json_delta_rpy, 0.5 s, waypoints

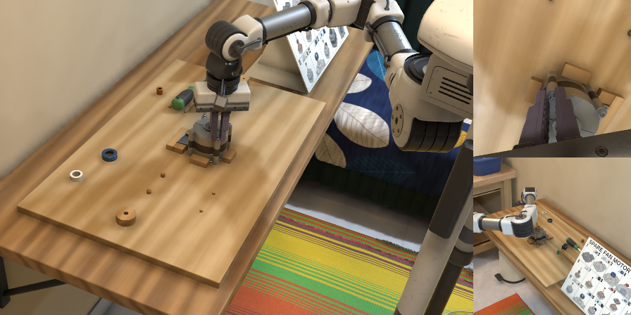R 635 91 98, 0 0 -100, 66 76 0, 9. Base. Camera -33 1008 898, 44 -66 -60, -79 -61 9

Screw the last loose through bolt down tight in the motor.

{"arm": {"position": {"x": -0.1, "y": -0.3, "z": 6.4}, "rotation": {"roll": 0.0, "pitch": 0.0, "yaw": 21.8}, "grip": 0.18}, "base": {"forward": 0.1, "left": 0.0, "turn_left": 0.0}}
